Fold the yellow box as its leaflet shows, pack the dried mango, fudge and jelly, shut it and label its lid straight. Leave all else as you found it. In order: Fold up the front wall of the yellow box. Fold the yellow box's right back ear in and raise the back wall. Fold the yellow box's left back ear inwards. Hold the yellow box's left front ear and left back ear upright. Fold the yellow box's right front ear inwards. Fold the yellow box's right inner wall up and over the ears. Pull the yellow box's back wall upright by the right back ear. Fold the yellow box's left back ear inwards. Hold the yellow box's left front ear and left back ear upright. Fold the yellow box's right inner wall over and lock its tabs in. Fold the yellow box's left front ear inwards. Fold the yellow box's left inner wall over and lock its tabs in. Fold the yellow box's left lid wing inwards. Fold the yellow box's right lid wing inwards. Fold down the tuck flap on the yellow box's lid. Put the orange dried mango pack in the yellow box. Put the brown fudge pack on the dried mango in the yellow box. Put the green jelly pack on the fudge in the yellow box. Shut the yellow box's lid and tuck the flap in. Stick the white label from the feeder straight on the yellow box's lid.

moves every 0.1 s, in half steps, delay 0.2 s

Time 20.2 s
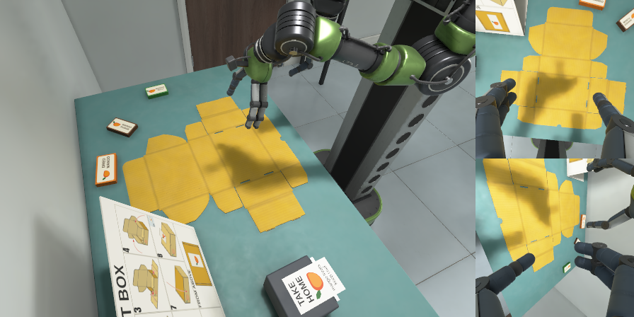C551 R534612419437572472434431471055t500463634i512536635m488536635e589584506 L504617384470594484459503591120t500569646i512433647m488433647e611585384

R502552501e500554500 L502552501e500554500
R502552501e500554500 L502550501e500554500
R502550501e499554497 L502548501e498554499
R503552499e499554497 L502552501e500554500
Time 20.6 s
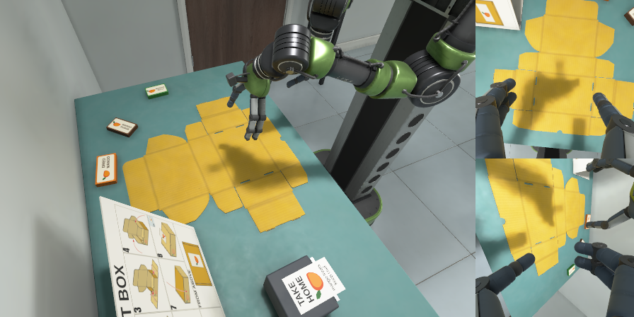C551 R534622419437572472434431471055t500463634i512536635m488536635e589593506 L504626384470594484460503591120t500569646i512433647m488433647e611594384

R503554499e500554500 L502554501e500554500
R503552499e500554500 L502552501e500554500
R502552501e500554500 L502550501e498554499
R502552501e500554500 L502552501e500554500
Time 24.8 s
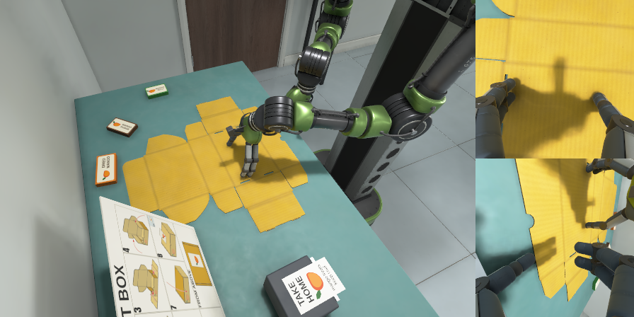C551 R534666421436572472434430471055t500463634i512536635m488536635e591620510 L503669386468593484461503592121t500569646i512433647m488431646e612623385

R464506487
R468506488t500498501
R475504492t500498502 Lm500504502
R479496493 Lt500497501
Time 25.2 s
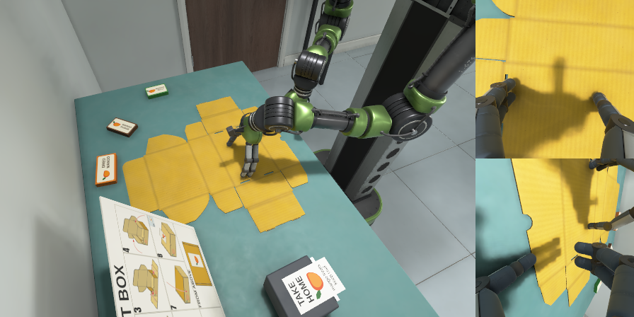C551 R531666420437573473433431471055t500463633i512536635m488536635e591621507 L503669386468593483461503592121t500570646i512433647m488431646e612623385

R481484494497502503500t500501503
R483474495495502502500
R483468495493500501500t500505502
R481464494491500501500t500508500
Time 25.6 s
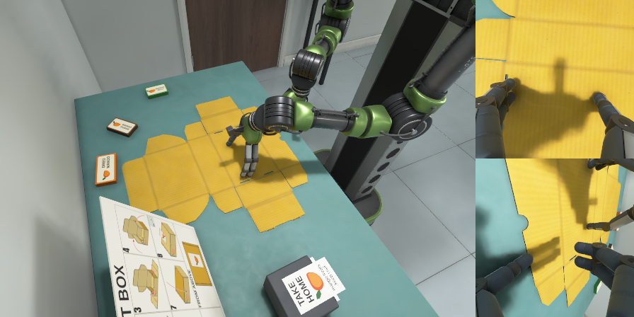C551 R530664419437573473433432472062t500457635i512536635m488536635e591621506 L502669386468593483461503592121t500570646i512433647m488431647e612623385

R479464493491500501500t500511499 Lt500496501
R474464491491500501500t500513498 Lm500505501
R471464487491500501500t500514498
R465464485489500500500t500515497
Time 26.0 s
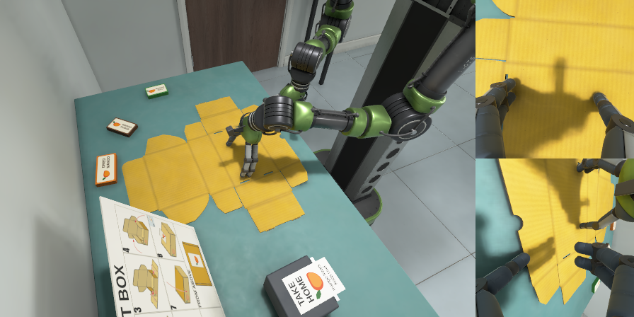C551 R529660419438573470432432474063t500455636i512536635m488536635e591622505 L502669386468593483460504592121t500570645i512433647m488431647e612623385

R475470492t500502499
R508478508503500503500t500496500 Lt500495502
R542492523515500506500
R561530531517500507500 Lt500494502m500506502
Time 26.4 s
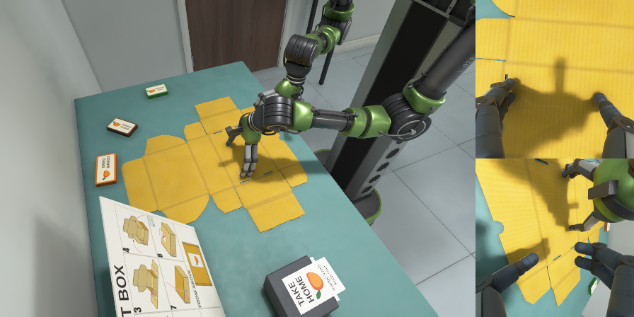C551 R524654417439572467432431477050t500468634i512536635m488536635e591622502 L502669386469593483460504592122t500571645i512433647m488431646e612623385

R555564528
R531578518
R510570507 L505534498t500493502
R498546499
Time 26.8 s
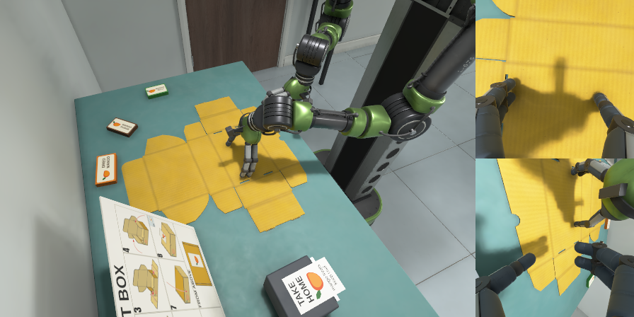C551 R533659422436572472434430472054t500464634i512536635m488536635e591620510 L502669386468593483460504592122t500570645i512433647m488431646e612623385

Lt500493503
Lm500507503
hold
Lt500492503m500508503
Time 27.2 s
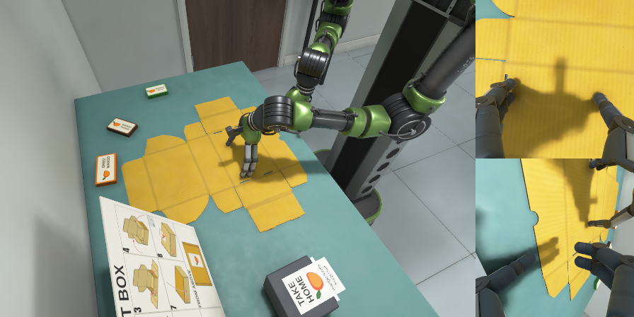C551 R534666422436572473434430471055t500464634i512536635m488536635e592620511 L502669386468593483460504592122t500570645i512433647m488431646e612623385

hold
R494494498 Lm500508502
R494480493
R493486491
R493510491 Lt500491503
R490528493 Lm500509502
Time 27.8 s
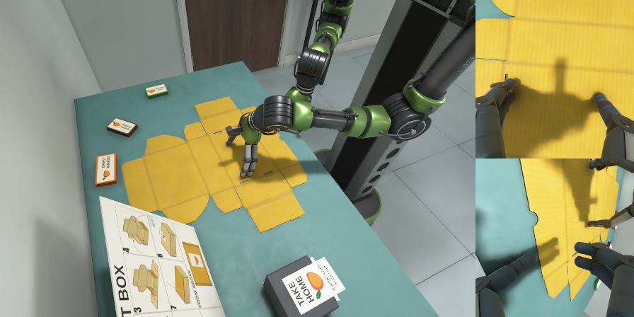C551 R533664421436572472434430472055t500464634i512536635m488536635e591620510 L502669386468593483460504592122t500570645i512433647m488431647e612623385

R485526494
R478514490
R465508485500498500500t500498501
R463506484t500496501 Lt500490503
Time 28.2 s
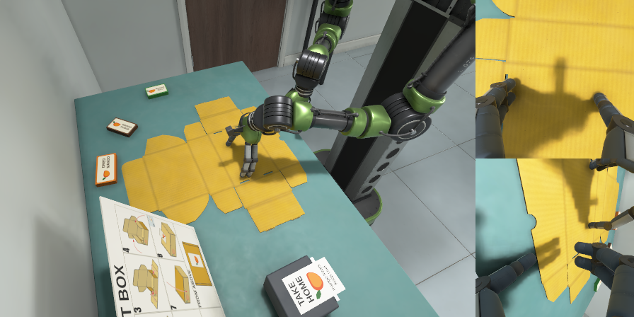C551 R532667421436572473434431472052t500466633i512536635m488536635e591621508 L502669386468593483460504592122t500570645i512433647m488431646e612623385

hold
R474502489t500498502 Lm500510502
R477492492497500503500t500500503
R477482492t500501503 Lt500489504
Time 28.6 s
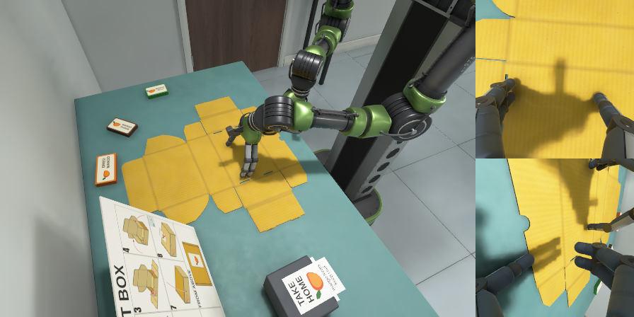C551 R530666419438573472433432470057t500461632i512536635m488536635e591621505 L502669386468593482460504592122t500570645i512433647m488431646e612623385

R479474493492500503500t500504503
R479468493492502503500t500508501
R479464493490500502500t500512500
R476464490490500502500t500516499 Lt500488503m500511503
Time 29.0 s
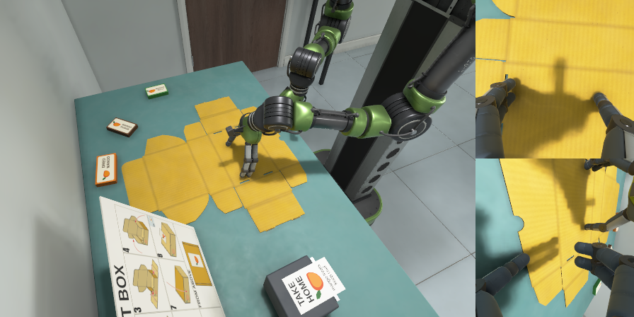C551 R528663419438573471432432471066t500453636i512536635m488536635e591622505 L502669386468593483460503592122t500570645i512433647m488431646e612623385

R471466487491500500500t500518498
R467466486491502500500t500520498
R461468483488502502500t500521497 Lt500488503
R480472491496502505500t500521497 Lm500510503
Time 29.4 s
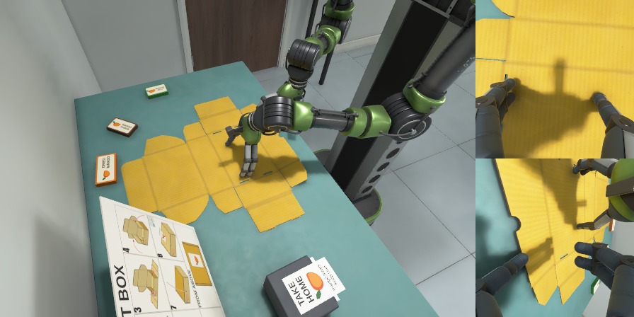C551 R527658419440573469431432474065t500454636i512536635m488536635e591622503 L502669386468593482460503591121t500569646i512433647m488432646e612623385

R523482512509500508500t500502499
R557506529516500509500t500493500
R566546533t500491501
R548572525t500494501 Lm500510503
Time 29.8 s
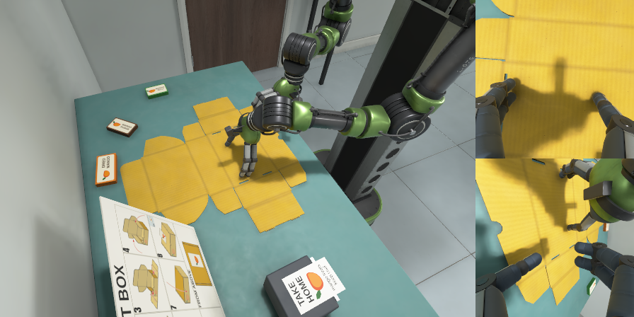C551 R527653419437572470433431473049t500470634i512536635m488536635e590622504 L502669386468593482459503591120t500569645i512433647m488432646e612623385

R521576511
R503558503
R496534498 Lm500510503
hold
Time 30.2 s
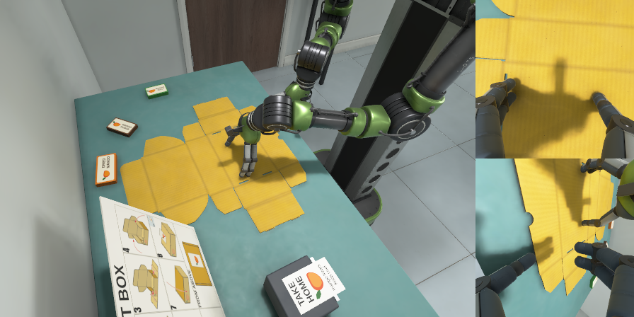C551 R533663422436572472434430472054t500464634i512536635m488536635e592620511 L501669386468593482459503591120t500569645i512433647m488432647e612623385

hold
hold
hold
hold
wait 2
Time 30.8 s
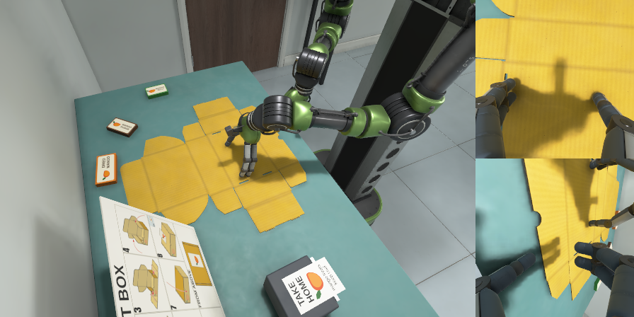C551 R533666422436572472434430472054t500464634i512536635m488536635e592620511 L502669386468593482459504591120t500569645i512433647m488432647e612623385

R501500498
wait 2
R498502499
hold
R496500498
R493488495502498501500
R491480492 Lt500490503
R491498492500498500500
R492522494
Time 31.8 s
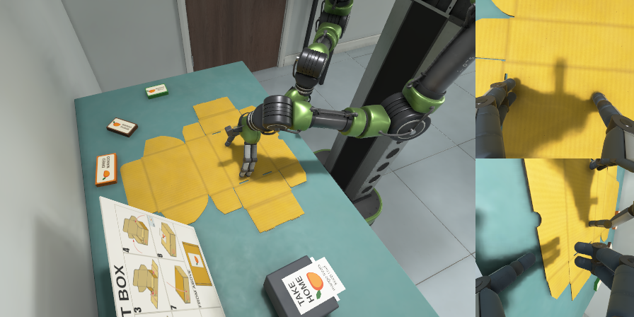C551 R532665422436572472434430471054t500464634i512536635m488536635e592620510 L502669386468593482459504591120t500569645i512433647m488432647e612623385

R489530495
R483520493
R471512487
R458508482t500496501
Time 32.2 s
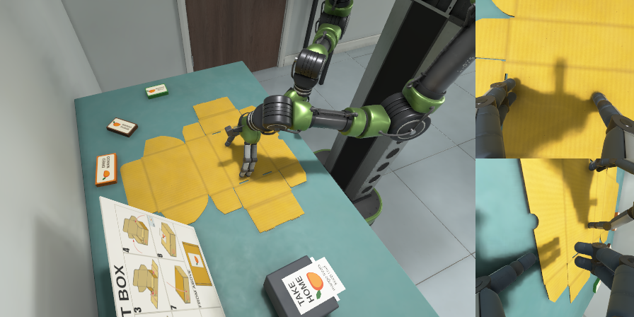C551 R531667421436572471434430471052t500466634i512536635m488536635e592621509 L502669386468593482459504591120t500569645i512433647m488432647e612623385

R461508483t500495501
R469506487t500495502 Lm500509502
R474498489t500498503
R478486490497500503500
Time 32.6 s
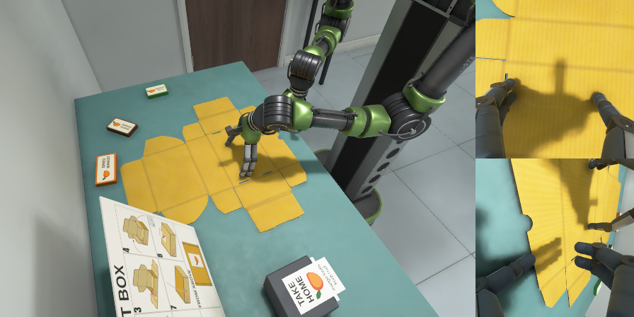C551 R528667420438573472433432470056t500462632i512536635m488536635e591622505 L502669386468593482459504591120t500569645i512433647m488433647e612623385

R477476492494500504500t500501504
R479472493492500503500t500505503
R479468493492500503500t500509501
R477466492490500502500t500513500 Lm500508502
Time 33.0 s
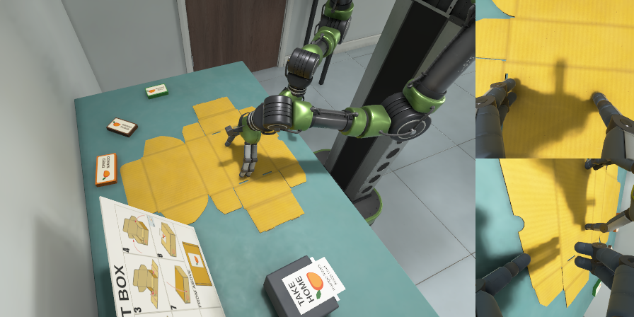C551 R527663419439573471433432471066t500453636i512536635m488536635e591622504 L502669386468593482459504591120t500569645i512433647m488433647e612623385

R474466489491500500500t500516499 Lt500489504
R469468487491500500500t500519498
R463470484490500502500t500521498
R465472485t500522497 Lt500489503
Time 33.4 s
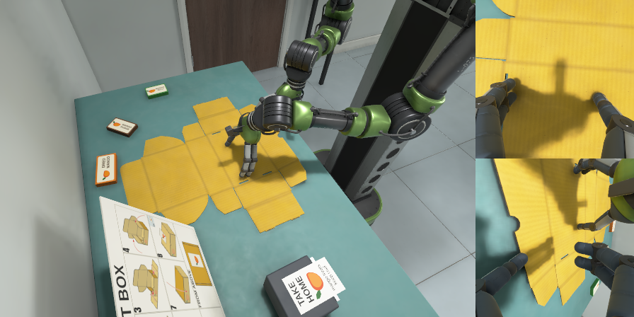C551 R526659419440574469431433473066t500452636i512536635m488536635e591622502 L502669386468593482459504591120t500569646i512433647m488433647e612623385

R496476500499502508500t500522497 Lm500507502
R533488519510502511500t500518497
R556524531513500510500 Lt500490502
R558558532t500501499 Lm500506502
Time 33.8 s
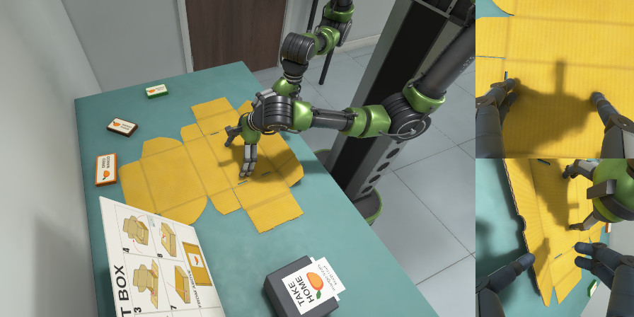C551 R523654418439573468432432474050t500468634i512536635m488536635e591622502 L501669386468593482459503591119t500568646i512433647m488433647e612623385

R537576520t500490501
R513570506t500488502
R498546499t500491501
Rt500495501 Lt500491503m500506502
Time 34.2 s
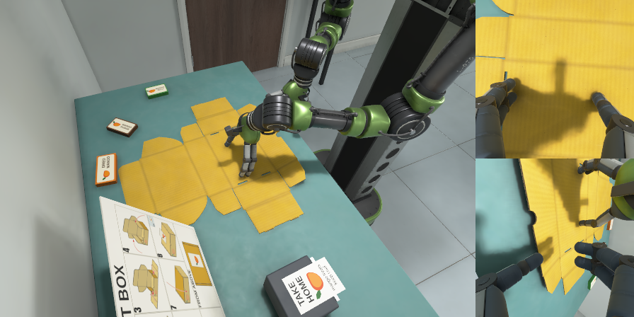C551 R532662423437572471435431470048t500470633i512536635m488536635e592620510 L501669386468593482459504591119t500568646i512433647m488433647e612623385

hold
Rt500499500 Lt500492503
Lt500492502m500505501
hold
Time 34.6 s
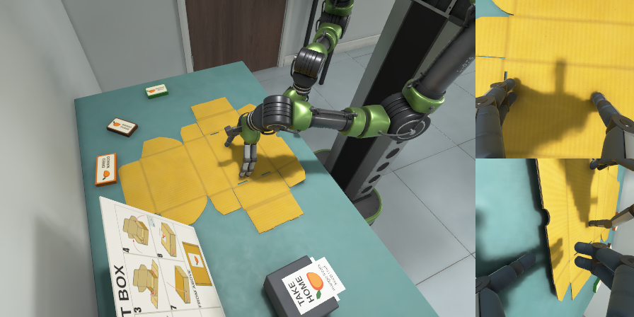C551 R531666422437572471435431470054t500464634i512536635m488536635e592620510 L501669386468593482459504591119t500568646i512433647m488433647e612623385

R486500492498504504500 Lm500504501
R463500480496508509500 L512532498497504492500
R444486478488512512500 L512530497499504493500
R440462487477516512500 L512528497502504496500
R442440497467516510500 Lt500493503m500504502
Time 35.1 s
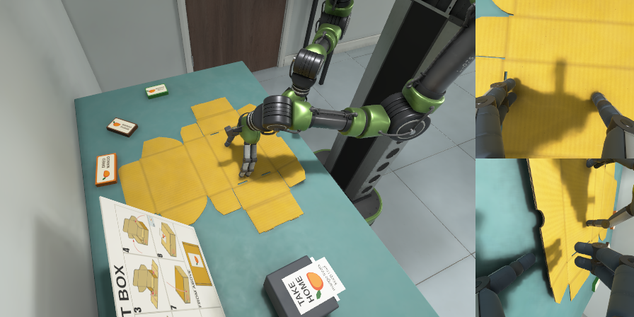C551 R527666420433569472436428474054t500464634i512536635m488536635e592621508 L501669386468593482459503591119t500568645i512433647m488433646e612623385

R444430500465512506500
R436436496464506502500 L512528497502502496500t500494502
R425450492467502497500 Lt500495502
R414470487469500491500t500505500
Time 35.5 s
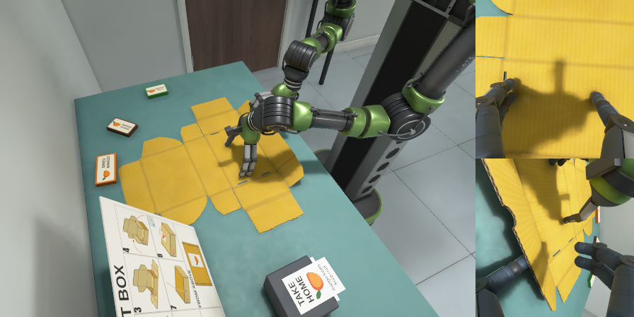C551 R516655420429560464437422494059t500459635i512536635m488536635e596620507 L501669386468593483460503592118t500567646i512433647m488433647e612623385

R406488481473498486500t500506499 Lt500495501
R405512478478496480500t500507499 Lt500496501m500503502
R406532477484492476500t500507499 Lm500502501
R424536478490492478500t500507500 Lt500496501
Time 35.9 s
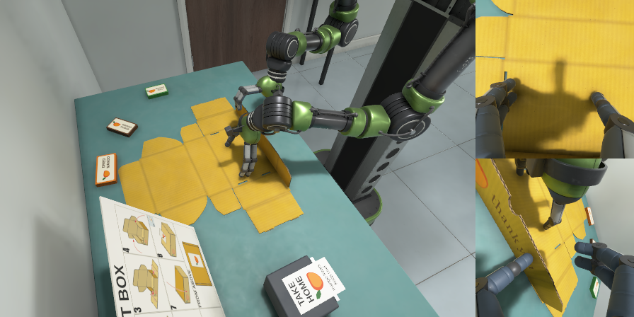C551 R504653417433560455432427504058t500461634i512536635m488536635e594622498 L501669386468593483460503592118t500568646i512433647m488433647e612623385

R450528485
Lt500497501
Lm500502501
R502498505502502505500t500502501
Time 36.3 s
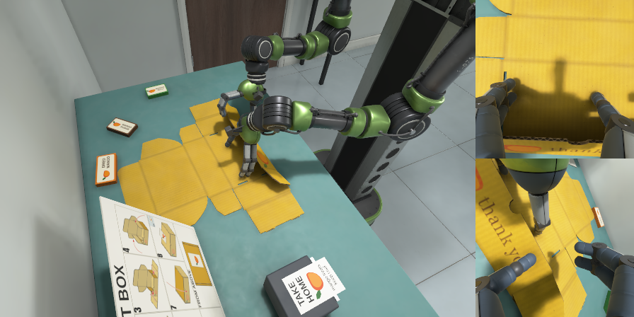C551 R496657415442564450424435505053t500465633i512536635m488536635e586624490 L501669386468593483460503592118t500568646i512433647m488433647e612623385

R526478524507504514500 L510528498m500501501
R552468546515506522500t500501501 Lt500498500
R573470564523506527500
R538478547520510515500t500506495i500491495m500491495 Lm500501501
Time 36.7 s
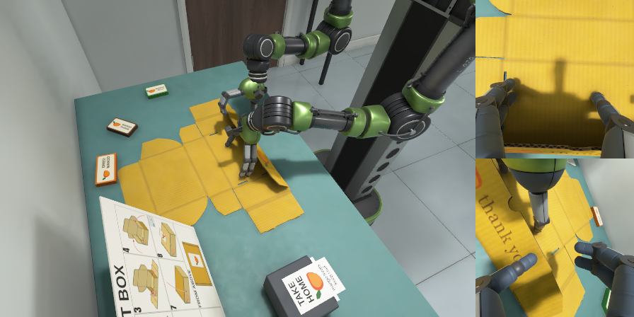C551 R499654418438563453428431504052t500467634i512536635m488536635e590623493 L501669386468593483460503592118t500567646i512433647m488433647e612623385

R462484508510516491500t500509495i500488495m500488495
R385488463499524467500t500497500i500494498m500494498 Lt500499501
R339496439493532451500t500498502i500503502m500503502 Lt500500501m500500501
R323504436492538442500t500507497i500496498m500496498
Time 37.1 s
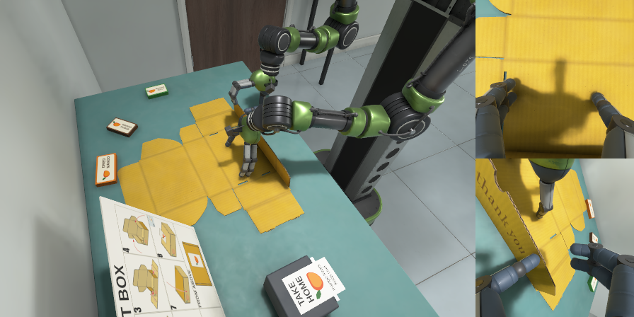C551 R498651423434566463428431504038t500471631i512526631m488526631e589623493 L502669386468593483460503592118t500568646i512433647m488433647e611623385

R319510446492544438500t500510495i500494497m500494497
R323514471494548434500t500509495
R330520501493554430500t500506497i500495498m500495498 Lt500501500m500499500
R347528536495562426500t500501500i500499500m500499500
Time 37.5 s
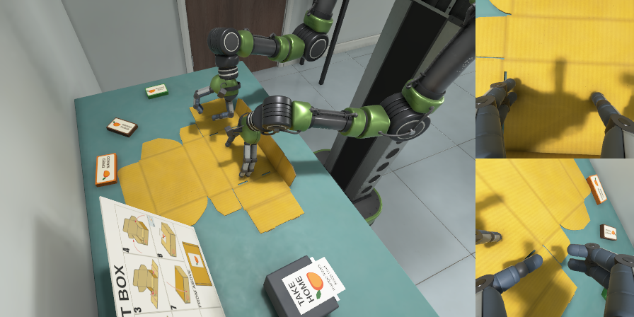C551 R466654414455586474412463529028t500478627i512523629m488523629e555619473 L502669386469593483460503592118t500568646i512433647m488433647e612623385

R372538573498570423500t500497502i500501501m500501501
R417546586498580423500 Lt500501499
R479554569499586426500 Lm500498500
R537556531499584436500t500499501 Lt500502499
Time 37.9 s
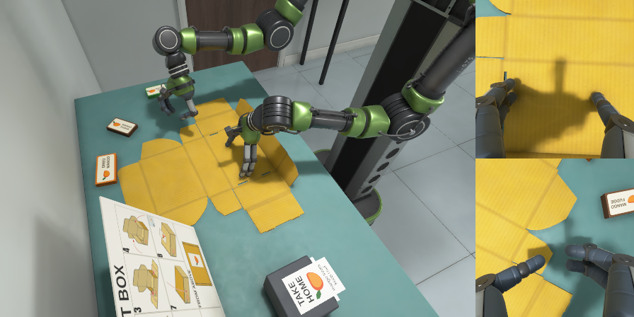C551 R447659423483597483419496559028t500477629i512522630m488522630e525603469 L502669386469593483460503592118t500568646i512433647m488433647e612623385

R578554490498570454500 Lm500498499
R587544470497552471500
R565526471497530486500
R533512484 Lt500503500
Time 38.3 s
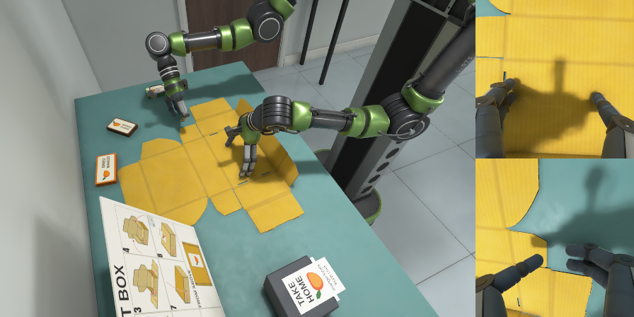C551 R458668424507598483455518587030t500476629i512523630m488523630e526605472 L502669386468593483460503592119t500568645i512433647m488433646e612623385

R511504494
hold
Lt500503499m500497500
Lm500497501
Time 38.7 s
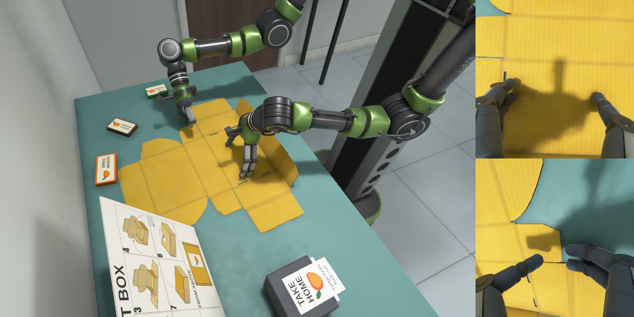C551 R460669423508598483458519589030t500476630i512523630m488523630e531608472 L502669386468593483461503592119t500569646i512433647m488433646e612623385

hold
hold
R503498499
hold
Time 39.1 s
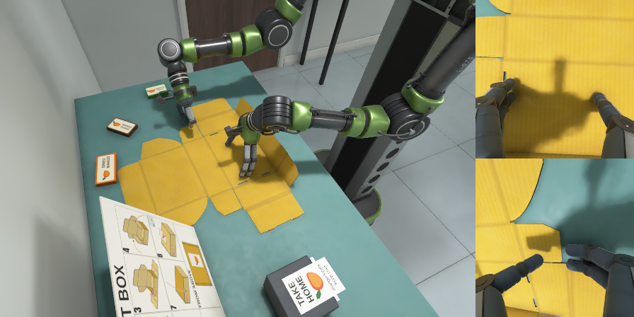C551 R460669423508598483458519589030t500476630i512523630m488523630e531608472 L502669386469593483460504592120t500570645i512433647m488432647e612623385

hold
Lt500501500
hold
Lm500497499
R501502498
R498514495500498500500 Lm500497499
R494530489500496500500
R496532485
